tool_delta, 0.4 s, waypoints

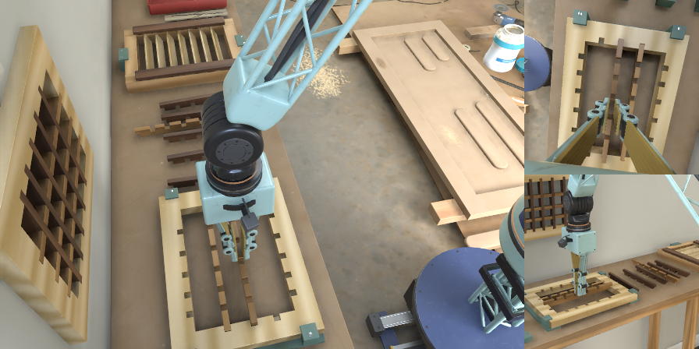R -41 770 441, 0 100 0, -98 0 -22, 11. Camera 825, 1 77 64, 100 -1 0

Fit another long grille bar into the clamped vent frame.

R500500511500500500489
